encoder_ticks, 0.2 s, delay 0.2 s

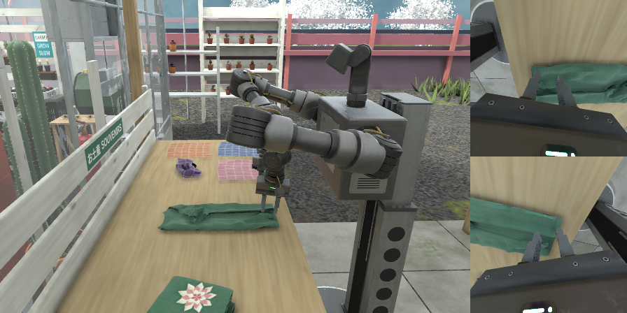R joints 109 15 -110 142 -60 -7 95, 334 -96 892, 3 16 -99, -88 -47 -10, 31. L joints 107 13 -106 141 -65 -7 118, 339 85 891, 6 -14 -99, 99 -13 8, 33. Torso joints 669. Base. Camera 480 1123 1486, -2 -93 -36, -100 2 0
3289,2223,798,3668,1368,1974,3127,31,3263,2193,838,3658,1308,1967,3392,33,669,0,0,2048

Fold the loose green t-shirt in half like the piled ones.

3400,2111,614,3686,1574,1882,3338,31,3250,2143,831,3680,1309,1915,3521,33,670,0,0,2048
